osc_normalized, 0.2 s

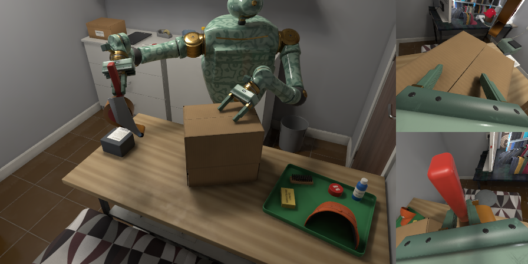R 587 -517 434, 85 6 -52, 0 -99 -11, 22. L 537 -113 290, 45 -72 -53, -85 -53 0, 88. Base. Camera 1505 -252 919, -80 1 -60, 3 100 -2

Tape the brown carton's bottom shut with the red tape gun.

[0.000, 0.000, 0.000, 0.000, 0.000, 0.000, 1.00, 0.052, -0.109, 0.001, -0.002, 0.002, -0.016, -0.60, -0.058, 0.066, 0.018]
